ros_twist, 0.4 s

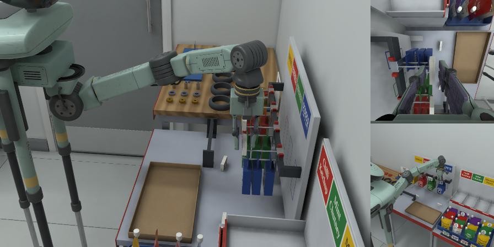R 814 -216 301, 3 0 -100, -100 -1 -3, 30. Base. Camera 767 -1146 918, -11 85 -52, 99 12 0

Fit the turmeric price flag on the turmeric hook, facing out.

twist: {linear: {x: -0.072, y: -0.001, z: 0.086}, angular: {x: 0.00, y: 0.00, z: 0.00}}
gripper: {position: 0.030}
cmd_vel: {linear: {x: 0.000, y: 0.000}, angular: {z: 0.000}}
